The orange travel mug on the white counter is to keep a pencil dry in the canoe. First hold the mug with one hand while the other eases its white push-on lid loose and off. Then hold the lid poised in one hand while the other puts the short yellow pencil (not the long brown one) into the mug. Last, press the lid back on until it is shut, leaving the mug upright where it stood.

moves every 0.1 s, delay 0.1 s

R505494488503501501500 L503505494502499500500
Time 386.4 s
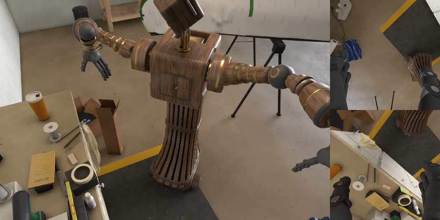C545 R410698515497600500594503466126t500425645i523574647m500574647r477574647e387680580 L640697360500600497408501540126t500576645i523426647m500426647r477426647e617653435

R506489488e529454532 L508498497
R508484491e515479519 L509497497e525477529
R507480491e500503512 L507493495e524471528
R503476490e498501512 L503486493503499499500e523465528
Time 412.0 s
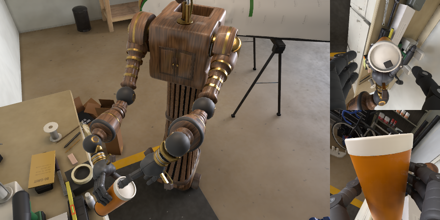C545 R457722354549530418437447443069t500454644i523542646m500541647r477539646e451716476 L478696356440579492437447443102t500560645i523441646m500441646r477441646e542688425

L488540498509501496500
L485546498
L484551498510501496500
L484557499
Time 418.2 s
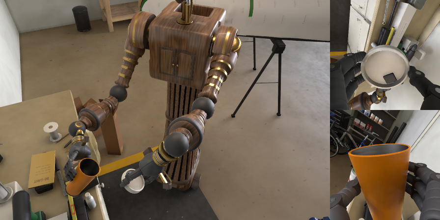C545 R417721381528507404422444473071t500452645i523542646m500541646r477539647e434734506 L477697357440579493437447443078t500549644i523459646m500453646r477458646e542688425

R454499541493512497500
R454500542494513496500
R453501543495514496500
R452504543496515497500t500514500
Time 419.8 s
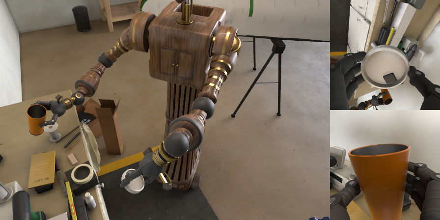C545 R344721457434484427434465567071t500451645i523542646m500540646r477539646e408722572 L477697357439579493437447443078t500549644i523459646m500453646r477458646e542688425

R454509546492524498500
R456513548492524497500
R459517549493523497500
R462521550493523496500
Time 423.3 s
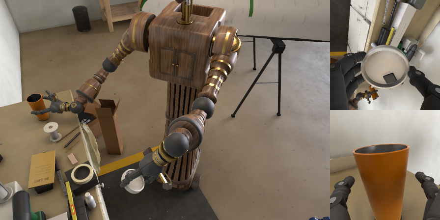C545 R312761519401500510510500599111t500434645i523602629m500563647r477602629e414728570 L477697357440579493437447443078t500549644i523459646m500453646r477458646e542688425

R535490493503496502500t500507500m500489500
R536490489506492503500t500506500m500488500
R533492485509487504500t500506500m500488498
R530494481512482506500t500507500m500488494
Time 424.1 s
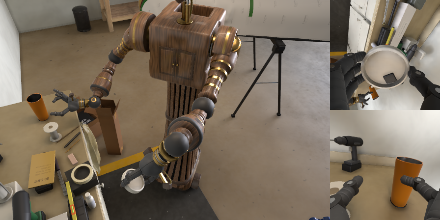C545 R343752504405493469472471592062t500451645i523602629m500531633r477603629e421723590 L477697357439579493437447443078t500549644i523459646m500453646r477458646e542688425

R522505474518480508500t500509490m500494499
R519507474518481509500t500513487m500495500
R516509473518481509500t500511490m500495500
R513510472518481508500t500509494
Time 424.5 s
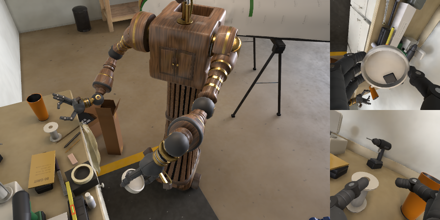C545 R353752494418495443454448572043t500464635i523602629m500524631r477603629e420720593 L477697357439579493437447443078t500549644i523459646m500453646r477458646e542688425

R509512472518482509500t500506498
R507514471519482509500t500505500
R504515471519482509500t500504500
R503515471518481508500t500506499i500499502m500494498r500498502
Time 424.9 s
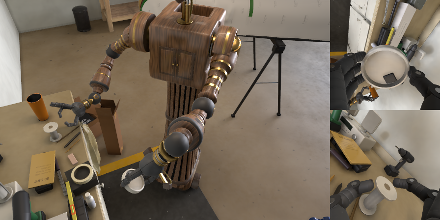C545 R359756481438505422445426540030t500473629i523602629m500520631r477603629e416718592 L477697357440579493437447443078t500549644i523459646m500453646r477458646e542688425

R502516471518481508500t500503500i500501500m500499500r500500499
R502516472519481508500t500503499i500499501m500495498r500499501
R502516475519482507500t500501501i500500499m500502501r500501499
R502515478519482506500i500501499
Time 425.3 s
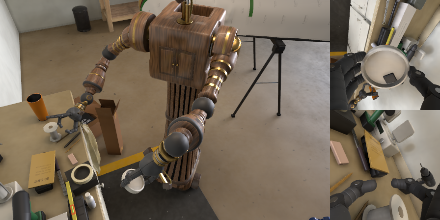C545 R363762468461522410448415501022t500477628i523602630m500517630r477601631e411717586 L477697357440579493437447443078t500549644i523459646m500453646r477458646e542688425

R504512481517483506500i500501499m500503501
R504510484515484505500
R504510488515484504500
R504510491517483505500
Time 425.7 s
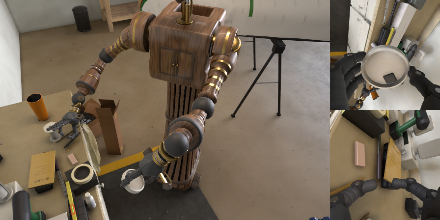C545 R368767459484543411459415467024t500478629i523603629m500519631r477601630e408718578 L477697357440579493437447443078t500549644i523459646m500453646r477458646e542688425

R505509494518482506500
R504508498518481506500
R503507503518481506500
R501507507518481507500
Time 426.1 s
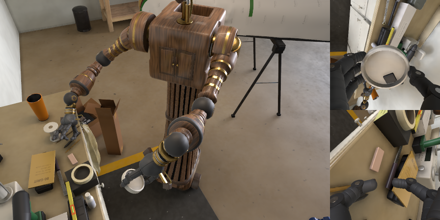C545 R374770457507567426481428433024t500478629i523603629m500520631r477601630e404719568 L477697357440579493437447443078t500549644i523459646m500453646r477458646e542688425

R498506511518481508500
R494504514517481508500
R491503517516481509500
R487503519515481511500
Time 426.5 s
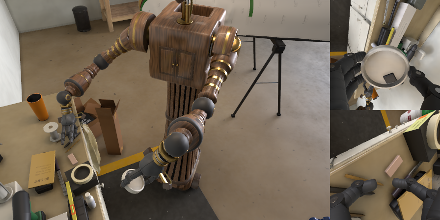C545 R377771463518583447507445417024t500478629i523603629m500520631r477601630e402720563 L477697357440579493437447443078t500549644i523459646m500453646r477458646e542688425

R483502520514480512500
R480502521513480512500
R476502521512479513500
R472502522510478513500
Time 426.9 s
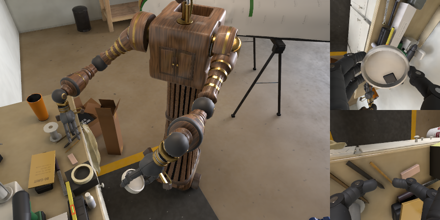C545 R374771473517594472541467415024t500478629i523603629m500520631r477601630e401719558 L477697357440579493437447443078t500549644i523459646m500453646r477458646e542688425

R469502521509479512500
R469504520509479511500
R470507517507481510500
R474511513505486508500
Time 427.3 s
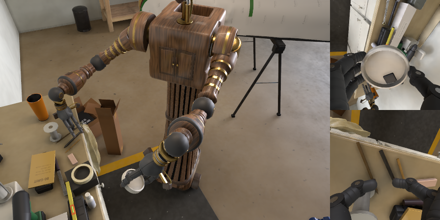C545 R366771484508599491572488431024t500478629i523603629m500520631r477601630e399718557 L477697357440579493437447443078t500549644i523459646m500453646r477458646e542688425

R479513509504491506500
R484513504502496504500
R488511501500499503500
hold
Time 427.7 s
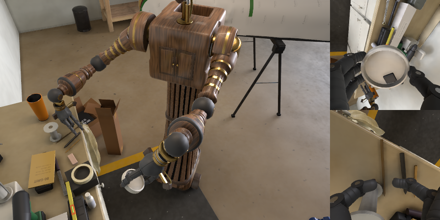C545 R361775489502600498583497444024t500478629i523603629m500520631r477601630e400719556 L477697357440579493437447443078t500549644i523459646m500453646r477458646e542688425

hold
hold
R489502498498503502500
R488500498496506504500
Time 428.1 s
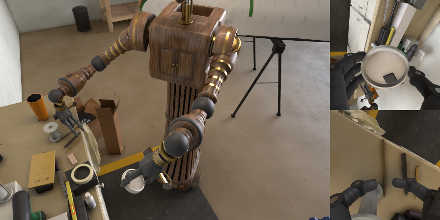C545 R361775489502600498583498445024t500478629i523603629m500520631r477601630e400719557 L477697357440579493437447443078t500549644i523459646m500453646r477458646e542688425

R491500497493510504500
R494502494490512504500
R495505492490511504500
R497510491491510503500
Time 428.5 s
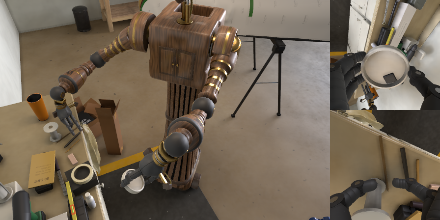C545 R360773488496599490576496435024t500478629i523603629m500520631r477601630e398714563 L477697357440579493437447443078t500549644i523459646m500453646r477458646e542688425

R496513490493507501500
R496514491495504500500
R496512492
R496509492 L496529496
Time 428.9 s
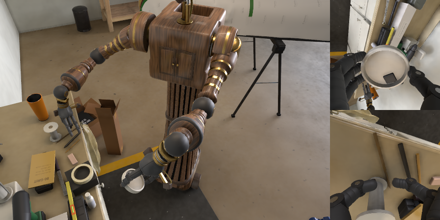C545 R359775488492598483570493429024t500478629i523603629m500520631r477601630e398712568 L477697357440579493437447443078t500549644i523459646m500453646r477458646e542688425

hold
hold
hold
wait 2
R494506491
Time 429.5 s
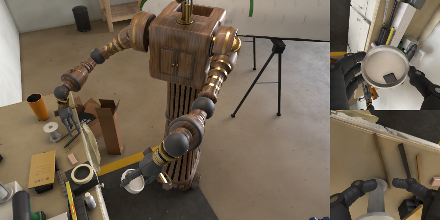C545 R360776488492598483570493429024t500478629i523603629m500520631r477601630e398713568 L477697357440579493437447443078t500549644i523459646m500453646r477458646e542688425

hold
R495507492499502501500
hold
hold
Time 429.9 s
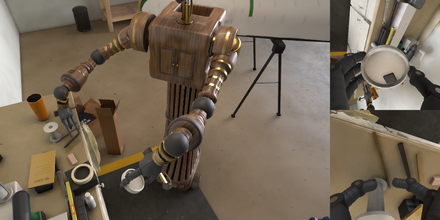C545 R359775488492598483570494429024t500478629i523603629m500520631r477601630e398713567 L477697357440579493437447443078t500549644i523459646m500453646r477458646e542688425

R495510495
R494514497
R493519499499501501500
R492522499500501502500
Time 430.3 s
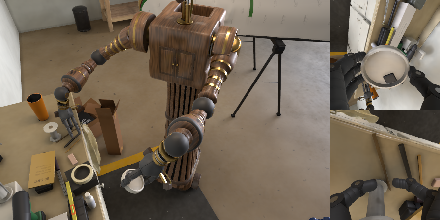C545 R360778488492598483570494429024t500478629i523603629m500520631r477601630e399714567 L477697357440579493437447443078t500549644i523459646m500453646r477458646e542688425

R492524499
R492525501
R491522502500502502500
R491518502
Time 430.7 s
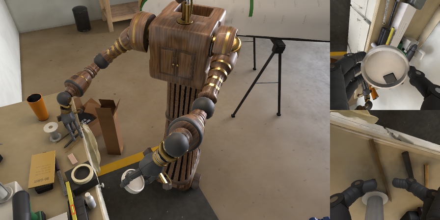C545 R361788488492598483570494429024t500478629i523603629m500520631r477601630e404720565 L477697357440579493437447443078t500549644i523459646m500453646r477458646e542688425

R491514500
R490511500
R491508500
R492507499
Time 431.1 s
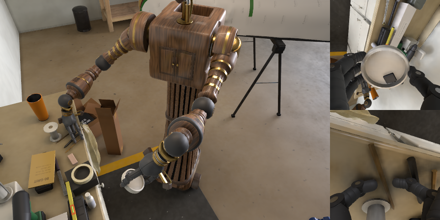C545 R360791489491598483570494429023t500479628i523603629m500520631r477601630e405722564 L477697357439579493437447443078t500549644i523459646m500453646r477458646e542688425

hold
R492506499
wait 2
R492506499t500505501m500495500r500501499
hold
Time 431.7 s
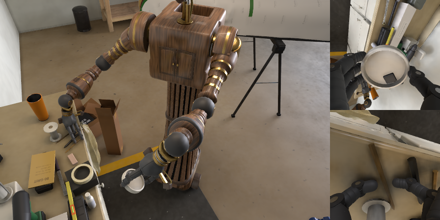C545 R360791489491598484570494428023t500479628i523603629m500520631r477601630e405722564 L477697357439579493437447443078t500549644i523459646m500453646r477458646e542688425

Rm500495500
Rt500503501m500495500
Rt500502501m500495500
Rt500502501m500495500
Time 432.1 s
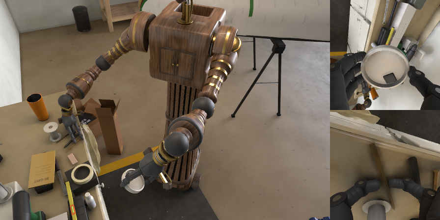C545 R360791489491598484570494428012t500484628i523603629m500513631r477601631e405722564 L477697357439579493437447443078t500549644i523459646m500453646r477458646e542688425

Rt500503501m500495500
Rt500503501m500495500
Rt500504501m500495500
Rt500504501m500496500
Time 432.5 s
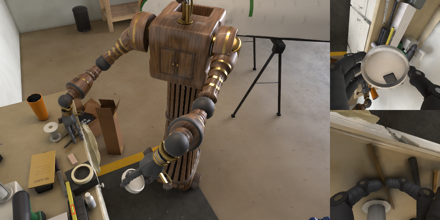C545 R360791489491598484570494429003t500487628i523603629m500507631r477601631e405722564 L477697357439579493437447443078t500549644i523459646m500453646r477458646e542688425

Rt500499500m500499499
Rt500501499i500497503m500496497r500500499
Ri500494505m500495496r500496503
Rt500502499i500494505m500494497r500495504
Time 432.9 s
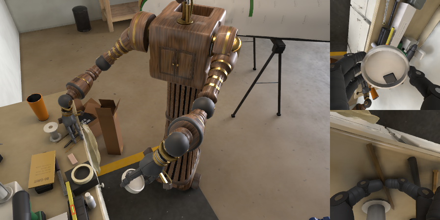C545 R360791489491598484570494429002t500487628i523602630m500507630r477599632e405722564 L477697357439579493437447443078t500549644i523459646m500453646r477458646e542688425

Ri500494505r500496503
Ri500494505r500497503
R492505500
R492504500
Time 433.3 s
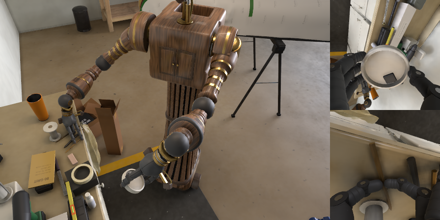C545 R360791488492598483570493429001t500487628i523597634m500506631r477595636e405722564 L477697357439579493437447443078t500549644i523459646m500453646r477458646e542688425

R491501500i500495504r500496503
R491498500
R492492499
R492486498t500501500i500499500m500497498r500499500
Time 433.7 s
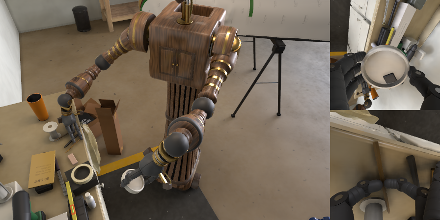C545 R360789489492598483570494429001t500487628i523592638m500506630r477592638e404721564 L477697357440579493437447443078t500549644i523459646m500453646r477458646e542688425

R494483494497502501500i500502499m500498499r500502498
R499485487493502499500i500503497
R504490478488503496500t500502500i500505496m500497499r500499500
R507495469483505495500
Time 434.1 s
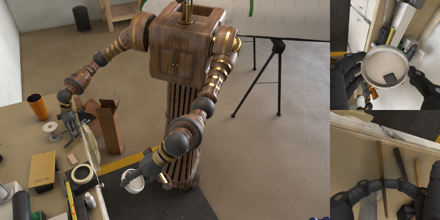C545 R363781485494597477569487429001t500487628i523590639m500505630r477593637e401717567 L477697357439579493437447443078t500549644i523459646m500453646r477458646e542688425

R507499466481507494500
R506501468481507494500
R504502473484506496500
R502503479488504497500t500503499i500505496m500496498
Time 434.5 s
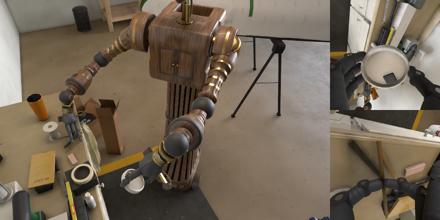C545 R371778469501587450560459431001t500487629i523590639m500505631r477590638e403719568 L477697357440579493437447443078t500549644i523459646m500453646r477458646e542688425

R497503486492503499500
Rr500501500
hold
hold
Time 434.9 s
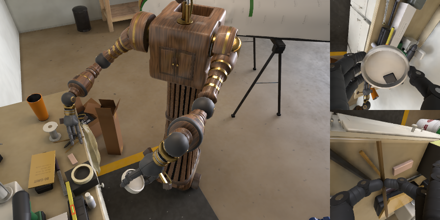C545 R372778466502583444558453433001t500487629i523591639m500506631r477591638e405720567 L477697357440579493437447443078t500549644i523459646m500453646r477458646e542688425

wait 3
R490504500
hold
R490504500499502501500
hold
hold
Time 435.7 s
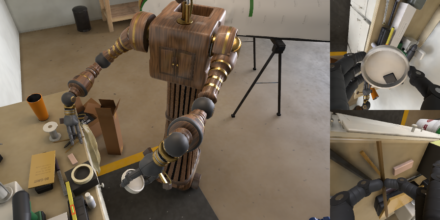C545 R372778466503583444558453433001t500487629i523591639m500506631r477591638e405720568 L477697357440579493437447443078t500549644i523459646m500453646r477458646e542688425

R489502497498503501500
R488501495495505500500
R486500493490509498500
R484498491486513496500
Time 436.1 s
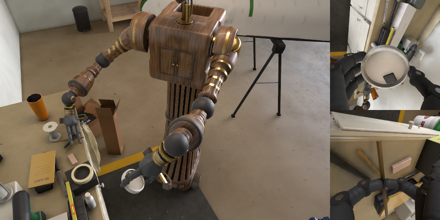C545 R372777464502579439554448434001t500487629i523591639m500506631r477591638e404720568 L477697357440579493437447443078t500549644i523459646m500453646r477458646e542688425

R482494490483515494500
R481491489480517493500
R480489491479519493500
R481486494479519494500
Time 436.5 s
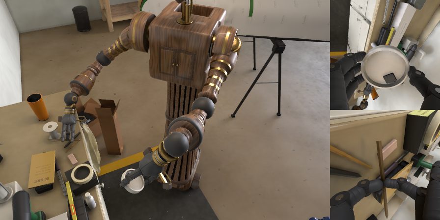C545 R368772459494560420533426442001t500487629i523591639m500506631r477591638e405719572 L477697357440579493437447443078t500549644i523459646m500453646r477458646e542688425

R483483496480518494500t500503498
R483482498480518494500i500504497r500499500
R482483502481518495500t500504497i500503498m500495497r500498501
R483483505481518495500i500502498r500497502
